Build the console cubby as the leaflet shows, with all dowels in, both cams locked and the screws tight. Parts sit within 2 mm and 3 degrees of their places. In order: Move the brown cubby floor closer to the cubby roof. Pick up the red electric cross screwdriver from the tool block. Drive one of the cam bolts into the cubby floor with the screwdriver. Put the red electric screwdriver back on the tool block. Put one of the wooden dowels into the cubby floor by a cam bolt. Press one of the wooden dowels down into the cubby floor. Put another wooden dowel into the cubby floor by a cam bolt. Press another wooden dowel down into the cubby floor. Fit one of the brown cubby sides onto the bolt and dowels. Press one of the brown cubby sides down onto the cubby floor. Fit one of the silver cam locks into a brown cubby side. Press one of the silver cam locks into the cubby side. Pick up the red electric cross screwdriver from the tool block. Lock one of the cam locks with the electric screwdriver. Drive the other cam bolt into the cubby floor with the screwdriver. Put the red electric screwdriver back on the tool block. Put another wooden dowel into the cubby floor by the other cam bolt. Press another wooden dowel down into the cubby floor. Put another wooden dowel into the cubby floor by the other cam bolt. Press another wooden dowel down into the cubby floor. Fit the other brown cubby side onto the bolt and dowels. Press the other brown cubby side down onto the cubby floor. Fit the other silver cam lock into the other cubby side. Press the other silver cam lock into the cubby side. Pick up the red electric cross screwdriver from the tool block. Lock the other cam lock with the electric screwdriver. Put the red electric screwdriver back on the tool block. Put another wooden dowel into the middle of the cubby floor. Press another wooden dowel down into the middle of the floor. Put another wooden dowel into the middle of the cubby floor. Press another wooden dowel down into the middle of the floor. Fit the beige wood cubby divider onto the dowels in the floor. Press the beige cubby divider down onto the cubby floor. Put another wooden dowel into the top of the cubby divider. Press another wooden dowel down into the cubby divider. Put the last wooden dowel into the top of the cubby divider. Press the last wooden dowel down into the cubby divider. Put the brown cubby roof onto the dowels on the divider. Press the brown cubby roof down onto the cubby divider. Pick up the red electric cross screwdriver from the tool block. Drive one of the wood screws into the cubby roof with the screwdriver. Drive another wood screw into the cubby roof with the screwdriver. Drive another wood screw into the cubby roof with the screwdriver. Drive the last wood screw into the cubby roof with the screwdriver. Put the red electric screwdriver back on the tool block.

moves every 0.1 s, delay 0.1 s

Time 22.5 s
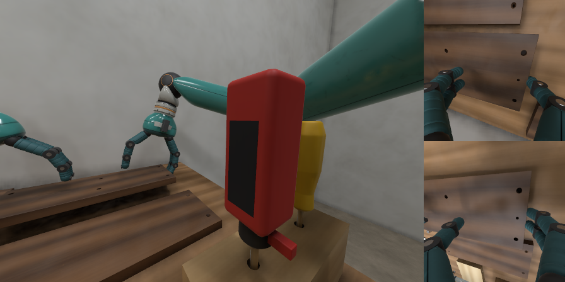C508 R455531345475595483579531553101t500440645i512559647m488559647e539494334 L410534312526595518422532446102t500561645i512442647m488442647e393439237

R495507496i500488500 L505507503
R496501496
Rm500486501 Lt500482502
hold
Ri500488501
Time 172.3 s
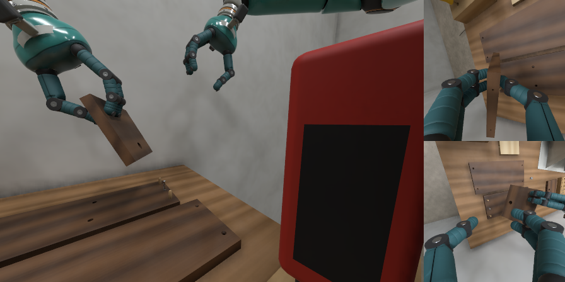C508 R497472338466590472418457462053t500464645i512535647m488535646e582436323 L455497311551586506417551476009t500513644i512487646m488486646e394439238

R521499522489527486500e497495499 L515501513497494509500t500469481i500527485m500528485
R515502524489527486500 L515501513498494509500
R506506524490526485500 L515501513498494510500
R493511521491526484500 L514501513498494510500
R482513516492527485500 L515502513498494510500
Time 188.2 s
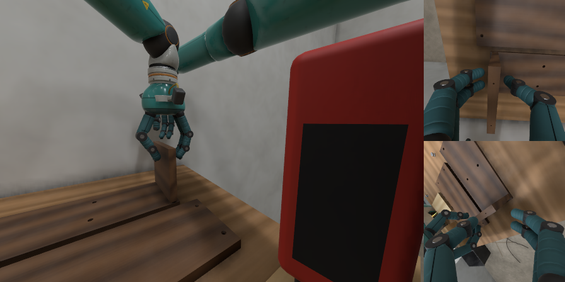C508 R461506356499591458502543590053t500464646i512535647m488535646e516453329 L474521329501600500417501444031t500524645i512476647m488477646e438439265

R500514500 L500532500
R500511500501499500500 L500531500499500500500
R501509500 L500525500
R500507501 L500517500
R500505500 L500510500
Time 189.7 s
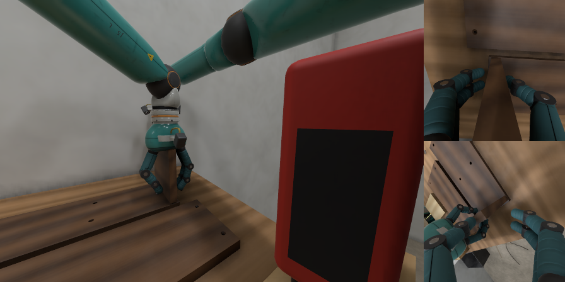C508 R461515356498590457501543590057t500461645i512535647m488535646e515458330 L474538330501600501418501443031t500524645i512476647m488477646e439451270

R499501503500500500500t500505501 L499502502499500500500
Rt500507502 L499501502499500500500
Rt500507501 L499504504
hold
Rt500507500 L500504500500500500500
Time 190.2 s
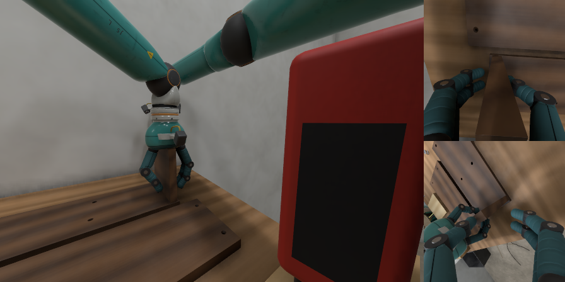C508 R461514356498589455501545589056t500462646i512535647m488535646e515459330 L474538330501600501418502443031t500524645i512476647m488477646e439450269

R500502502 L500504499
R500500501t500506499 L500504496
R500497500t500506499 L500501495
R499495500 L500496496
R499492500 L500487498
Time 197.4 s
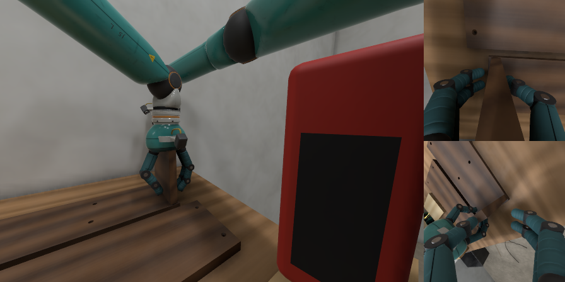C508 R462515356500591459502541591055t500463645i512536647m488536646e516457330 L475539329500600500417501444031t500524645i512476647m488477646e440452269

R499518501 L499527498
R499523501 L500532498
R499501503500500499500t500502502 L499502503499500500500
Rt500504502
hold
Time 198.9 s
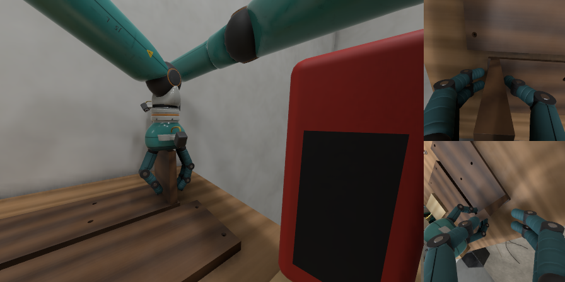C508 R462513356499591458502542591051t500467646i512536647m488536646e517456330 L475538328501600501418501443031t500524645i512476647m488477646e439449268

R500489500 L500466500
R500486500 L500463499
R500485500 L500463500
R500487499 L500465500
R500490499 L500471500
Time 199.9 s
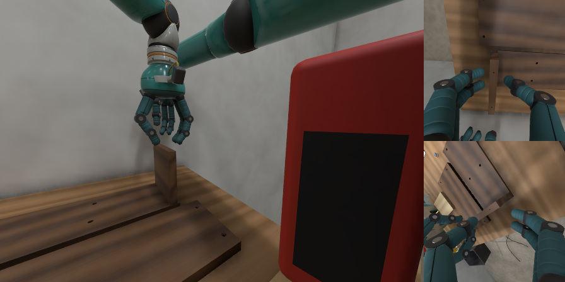C508 R462502355499591458502542591054t500464646i512536647m488536646e516452329 L475510328501600501418501443031t500524645i512476647m488477646e439435263

Le496503500
Le492510503
Le488516504
Le487521505
Le488519503
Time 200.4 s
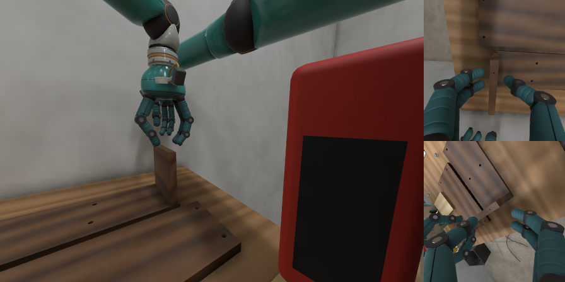C508 R462503355499591458502542591054t500464646i512536647m488536646e516453328 L475511328501600501418501443031t500524645i512476647m488477646e436440264

R500500500 Le490520504
Le491520503
Le493523503
L500502500
Le497511501
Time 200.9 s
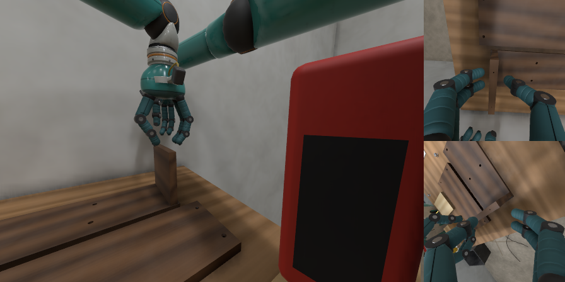C508 R462502355499591458502542591054t500464646i512536647m488536646e516452329 L475510328501600501417501444031t500524645i512476647m488477646e430450267

hold
hold
hold
R502499501 L500493500
R503498502501500500500 L499483499
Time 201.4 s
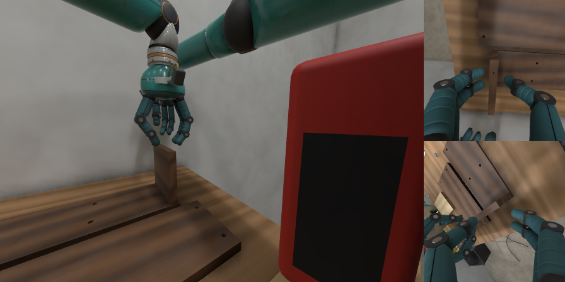C508 R462502356499591458502542591054t500464646i512536647m488536646e516452328 L475510328501600501418501443031t500524645i512476647m488477646e430453267

R505496504 L496469495
R508495505502501500500e506491502 L492458490
R511493506502501499500 L484452482
R514491506503501499500 L477454474
R517488506504502499500 L471460467e467470472
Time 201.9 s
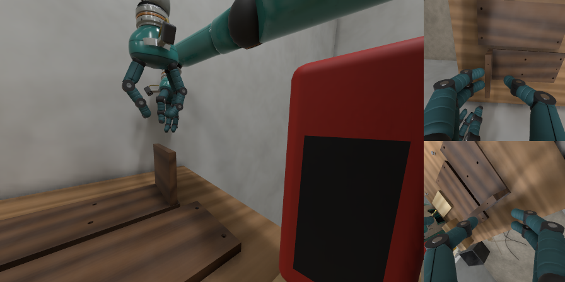C508 R465500358499592460503540592054t500464646i512536647m488536646e519449329 L471493324501600501418501443031t500524645i512476647m488477646e426444263

R518484504504502499500 L467466463e466463463
R516482496504502499500 L463473459e465466458
R512482486505502499500 L462478457e465474455
R505486478505502499500 L461483456e464484455
R498491474504502499500 L460488455e464494455
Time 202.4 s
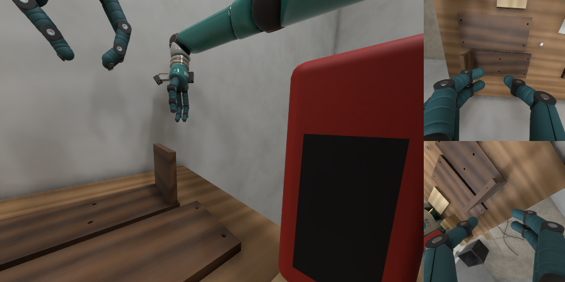C508 R474491357499595468507532594054t500464646i512536647m488536646e533439330 L452475303501600502418501443031t500524645i512476647m488477646e407426243

R493493473504502500500 L459490455e466498453
R491496472504502500500 L459493455
R490496472505503500500 L460494455
R490498473505503499500 L459497455
R489498474504502499500 L459498455
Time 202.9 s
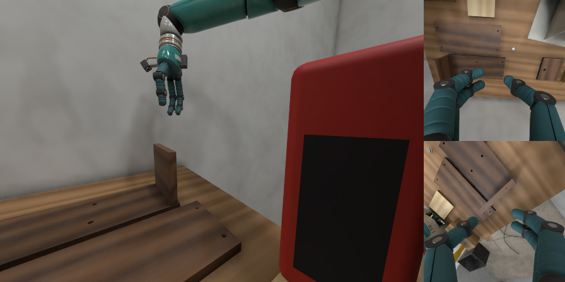C508 R471488342499597477512523597054t500464646i512536647m488536646e540431327 L430470279501600502418501443031t500524645i512476647m488477646e389426216

R489499475503501500500e496489493 L459499454
R490500479503501500500 L459501454
R492499482503502500500 L460501455
R493499487502501500500 L464501460
R495500490501501500500 L469502465
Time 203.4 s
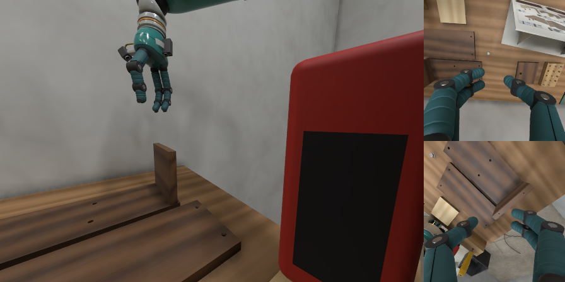C508 R465487330499599484515516597054t500464646i512536647m488536646e538426324 L407469254501600502418502443031t500524645i512476647m488477646e380434187

R497501493501501500500 L477503474
R497500495 L485502483
R498500497 L492501492
hold
hold
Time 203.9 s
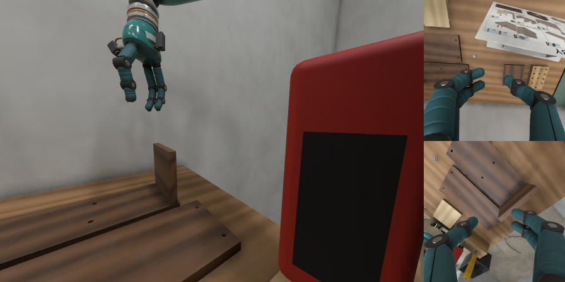C508 R463488326499599485516515598054t500464646i512536647m488536646e537425323 L396470241501600501418501443031t500524645i512476647m488477646e379439172

hold
hold
hold
L500499500
hold
hold
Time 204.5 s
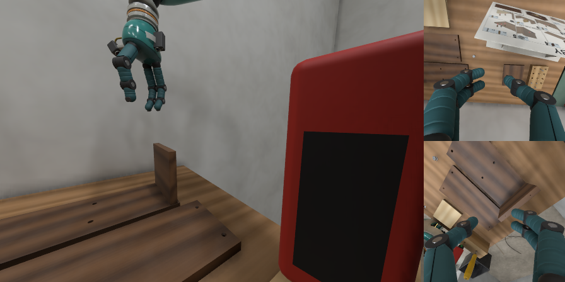C508 R463488326499599485516515598054t500464646i512536647m488536646e537425323 L396470241500600501418501443031t500524645i512476647m488477646e379439173

hold
Rt500498501i500502501m500502501
Rt500488503i500511503m500511503
Rt500474503i500522503m500524503
Rt500471500i500532499m500528500
Rt500475497i500523498m500526497
Ri500516497
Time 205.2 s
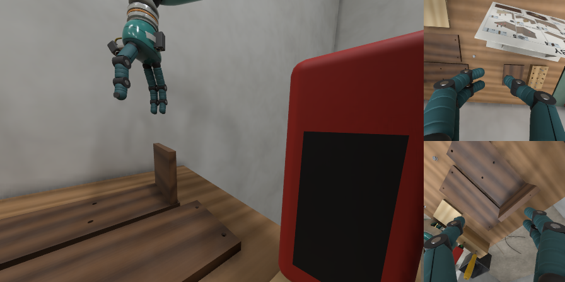C508 R463488326499599485516515598109t500436648i512563649m488562649e537425323 L396470241500600501418501443031t500524645i512476647m488477646e379439173

hold
Rt500496499i500504499m500503499
hold
R499500497501500500500t500511500i500492500m500492500
R496500491502501499500t500512500i500489500m500488500
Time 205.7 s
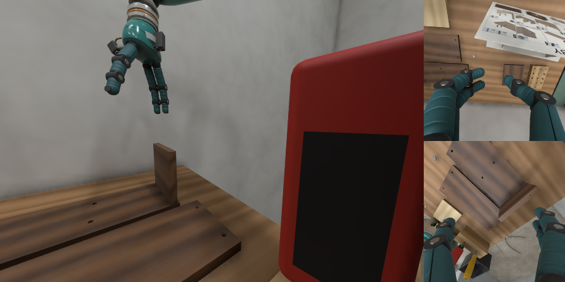C508 R463488326499599485516515598126t500425646i512573647m488573647e537425323 L396470241500600501418501443031t500524645i512476647m488477646e379439173

R490501480504502499500t500510499i500490499m500489499
R483503468506502500500t500507499i500490499m500489499e484487488 L500500500
R478506459507503500500t500506500i500490500m500488500e476485483
R474509453508504500500t500506500i500488500m500487500e469485478
R471514451507504500500t500506500i500488500m500487498
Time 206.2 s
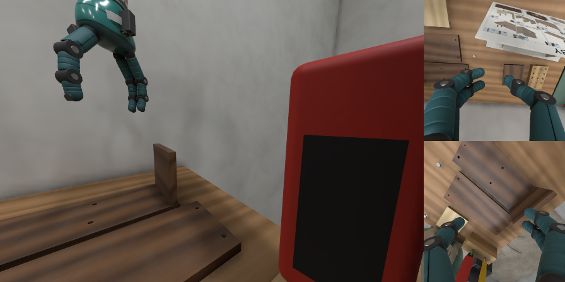C508 R455490310500600495521505598095t500442646i512555647m488553646e530420318 L396470241500600501418501443031t500524645i512476647m488477646e379439173

R470517452505502500500t500507500i500489497m500488493
R471522455502501500500t500508500i500488491m500487486
R470527457t500508500i500487485m500488487e461507479
R470531460t500509496i500489488m500489492e461511478
R470534463t500509492i500490493m500490497e461517478
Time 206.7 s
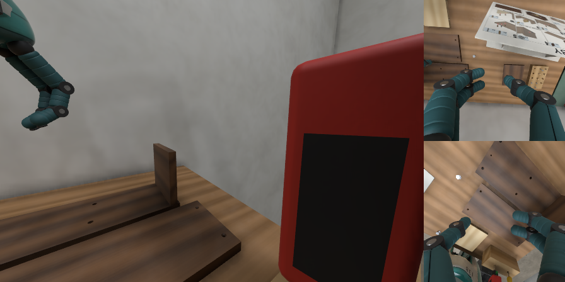C508 R438502285500600502524498597062t500453646i512533635m488531632e508419306 L396470241500600501418501443031t500524645i512476647m488477646e380439173

R471537467t500510488i500490497m500494499e463522479
R471540470t500512487i500494499m500494499
R472543473t500510492i500494500m500495500
R473545475t500507496i500495500m500496500
R477542480t500506499
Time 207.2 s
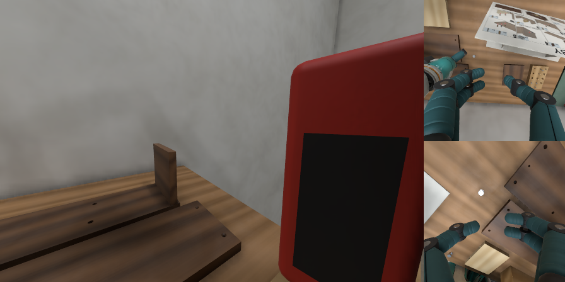C508 R422524268501600501524498597034t500470630i512522631m488521631e486433293 L396470241500600501418501443031t500524645i512476647m488477646e380439173

R482538486t500505500i500498500e481528483
R488530492
R495521497t500505499i500498499m500497499
R499513500500499501500t500503500i500500499m500499500
R500505500t500502499i500498499m500498499
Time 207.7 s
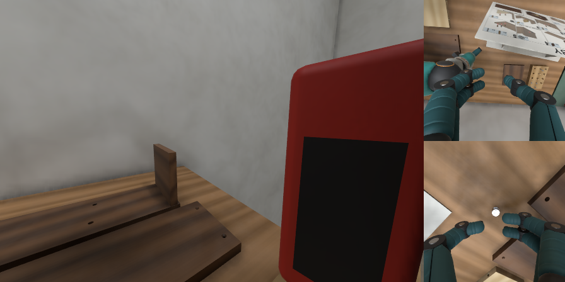C508 R415541263501600501524499597024t500478629i512519630m488519630e477448286 L396470241500600501418501443031t500524645i512476647m488477646e380439173

Rt500501500i500501500m500501500
hold
Ri500501501
R499502501
R497506501499500500500
R497511501
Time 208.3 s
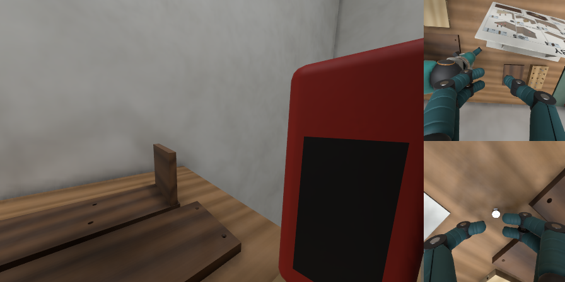C508 R415542263500600501524499597023t500479629i512519631m488519630e476449286 L396470241500600501418501443031t500524645i512476647m488477646e380439173

R498514500499500500500
R499512500
R500509500
R500505500
hold
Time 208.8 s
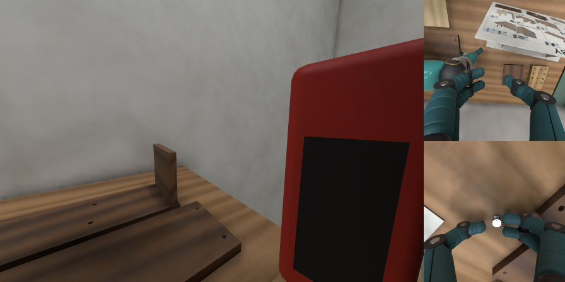C508 R414548263500600500524500597023t500479629i512519631m488519630e475454286 L396470241500600501418501443031t500524645i512476647m488477646e380439172

hold
Rt500504500i500496500m500496500
Rt500505500i500495500
Rt500505500i500495500m500495500
Ri500495500m500495500
Rt500503500i500495500m500495500
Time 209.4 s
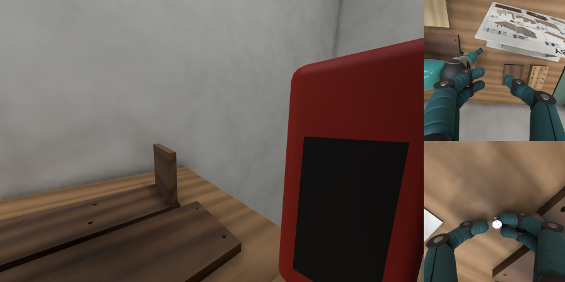C508 R414548263500600500524500597014t500483629i512515631m488516630e475455286 L396470241500600501418501443031t500524645i512476647m488477646e380439173

Rt500503500i500495500m500495500
Rt500503500i500495500m500495500
Rt500504500i500495500m500495500
Rt500499500i500499500m500500501
Rt500501499i500499499m500499499
Rt500502498i500499498
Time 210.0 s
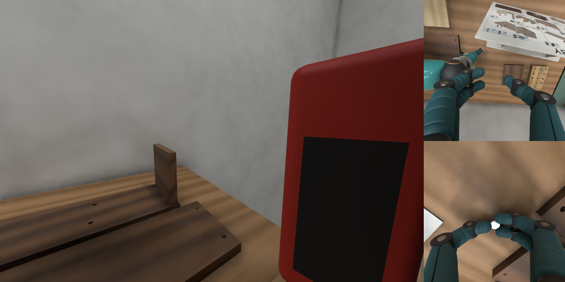C508 R414548263500600500524500597004t500487630i512508631m488509631e475455286 L396470241500600501418501443031t500524645i512476647m488477646e380439173

R500498500t500503498i500497498m500498498
R500494500m500498499
R500490501
R500488501
R500486500
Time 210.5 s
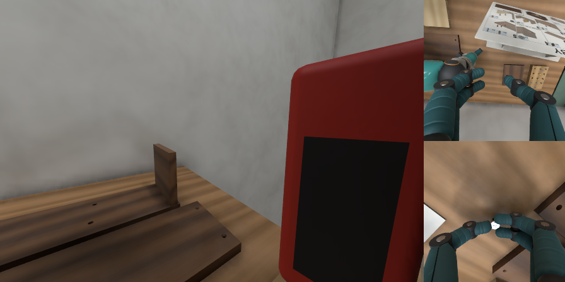C508 R414546263500600500524500597003t500487629i512508630m488509630e476453286 L396470241500600501418501443031t500524645i512476647m488477646e380439173

R500487499i500499500e502489499
R500492500
hold
hold
hold
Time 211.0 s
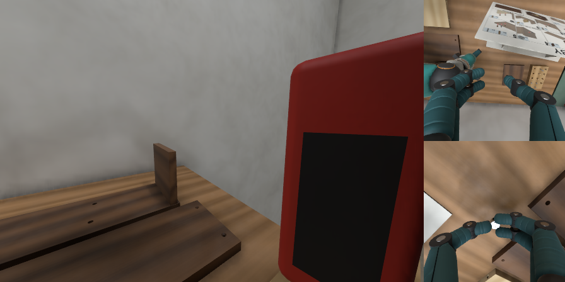C508 R414540263500600500524500597003t500487629i512508631m488509630e476449286 L396470241500600501418501443031t500524645i512476647m488477646e379439173

R502493497499495502500 L499500501500501499500t500505501i500496500m500495501
R504485495498489503500 L498500503500503499500t500507501i500494500m500493501
R505478495498484505500 L497500507500505500500t500506500m500494500
R506474493497480506500 L495500511500507501500
R508467492497475508500 L495501515500510501500e500494511
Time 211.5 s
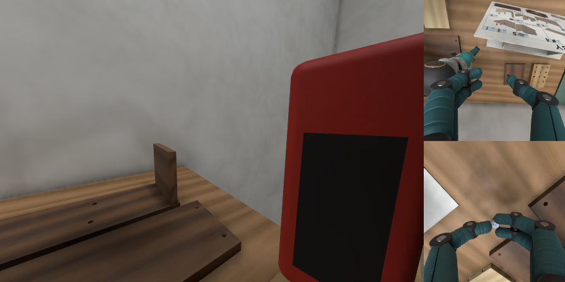C508 R415534262495600498509503600003t500488629i512508631m488508630e479444290 L395470243501600501415501447042t500530646i512471647m488471647e379439174

R509462490497471509500 L496501518500512500500
R510460490498470510500e523477518 L498501522500515500500
R511460490499470511500 L500503525500516501500
R511459491500470512500 L502503526501517501500
R511460491500470512500 L505503526501517500500
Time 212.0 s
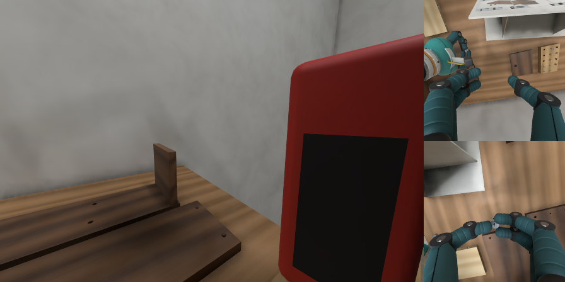C508 R420514256481597488456502590003t500488629i512508631m488508630e491432299 L393471253501600500405501469044t500531645i512470647m488470647e379436184

R511460491502470513500e524488517 L507503526500517500500
R512460492503471514500e524489515 L508503526500517501500
R512459492504472514500e524491515 L509503525501517501500
R512460493504472514500e523495515 L510503525501517501500
R512460493505472516500e523495514 L511503525500517500500
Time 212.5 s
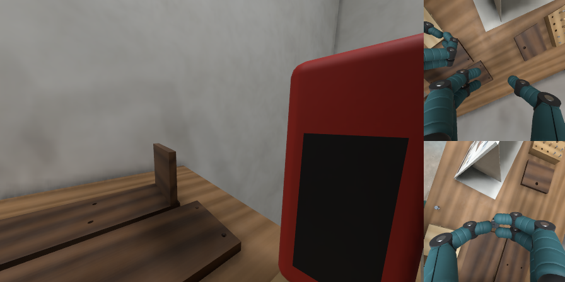C508 R426491251465591478417481553003t500488629i512508631m488508630e504426309 L397472268500600501400500502044t500531645i512470647m488470647e379435197

R514461494506473516500e523497514 L512505524500517500500
R514460495507474517500e522497512 L513503524500517501500
R514461495508474517500 L513504523500518501500
R515461496509475518500 L513504523500518500500
R516461498510475519500 L513504523500517500500
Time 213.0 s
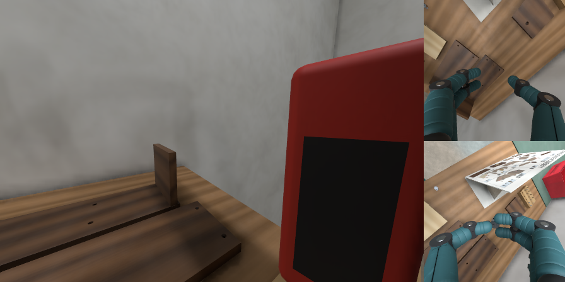C508 R434469247451581468414450503003t500488629i512508631m488508630e517424316 L404475281500600500406500535044t500531645i512470647m488470647e382435211

R517461499511476519500t500502500i500498499m500497499 L514503523501517500500
R518462500511477519500e521502509 L515503523501517500500
R518462501512478520500e523503510 L515504522500517501500
R519463503513479521500i500498499e522505510 L515504522500517501500
R521464506513479521500t500503499e522507510 L516504523500517500500
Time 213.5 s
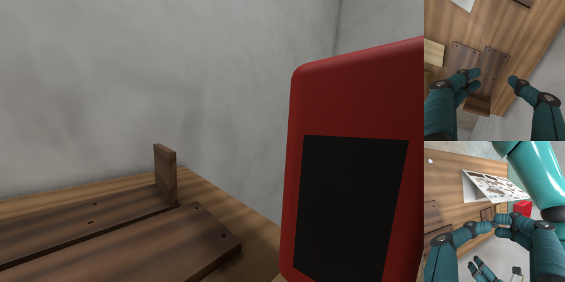C508 R443447247439569460447428456002t500488630i512507630m488507630e529426322 L412477293500600500423500563044t500531645i512470647m488470647e387436225

R523465508514480521500 L516504523500517500500
R524467510515481522500 L516504522500517501500
R525469513515482522500 L516504522501517501500
R526473517516483522500 L516504522501517500500
R527476521517484523500 L516504521500517500500
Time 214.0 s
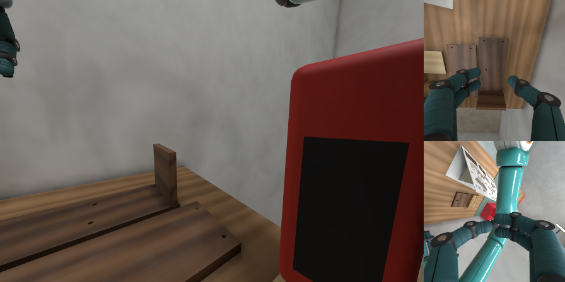C508 R456428251430554453499433426002t500488630i512507630m488507630e542432328 L421479306499600501447499585044t500531645i512470647m488470647e394438238

R529481524517486524500 L516504521500517500500
R529485527517487524500e532530511 L517505521500517500500
R529490529518487524500e532533509 L517505521500517501500
R529495532518488524500 L517505521500517501500
R529500536516490522500 L518505520500517500500
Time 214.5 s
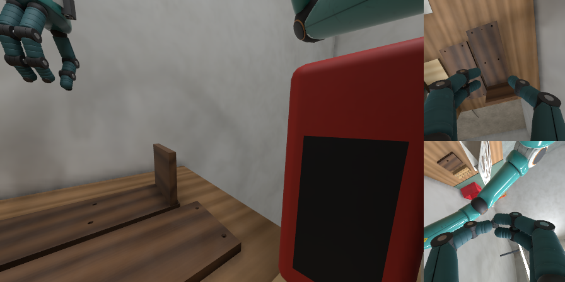C508 R472418265422536449543471414002t500488630i512507630m488507630e558447333 L430481317499600500478500597044t500531645i512470647m488470647e404440249

R530505540514493518500 L518506520500517500500
R530511545509496511500 L518506520500517501500
R530518550e526541496 L518506519500517501500
R526526551 L519507519500517500500
R522532550 L519507518500518500500
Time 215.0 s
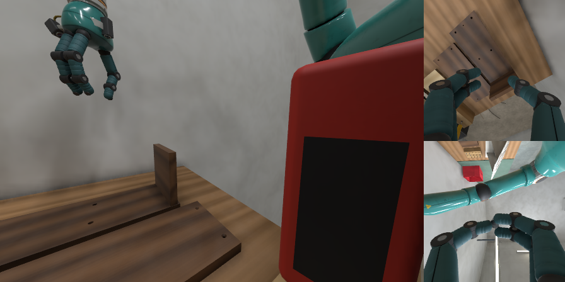C508 R488422288419526447556503417002t500488630i512507630m488507630e573471334 L440485328499600500510500599044t500531645i512470647m488470647e418443259

R516539548 L519508517501518500500
R511544545 L519509517501517500500
R507548542e507538490 L520510515500517501500
R504550540e506535489 L521511514500517501500
R500552537e502533488 L522512511500517500500
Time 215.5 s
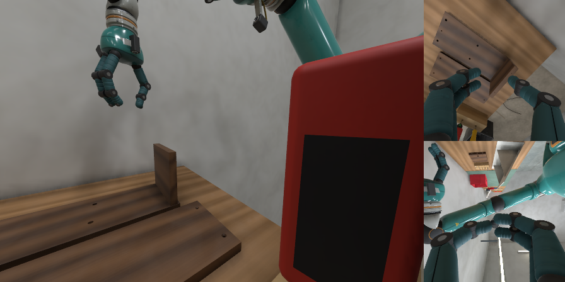C508 R497443313420526446556503417002t500488630i512507630m488507630e579493329 L451489337499600500543500590044t500531645i512470647m488470647e434446266

R497553534e499530488 L521512508500517500500
R495554532e498528489 L520514504500517501500
R493555530e496526490 L520517501500517501500
R491556528e494523491 L519516497500517500500
R490556527e492520491 L516515493499515500500
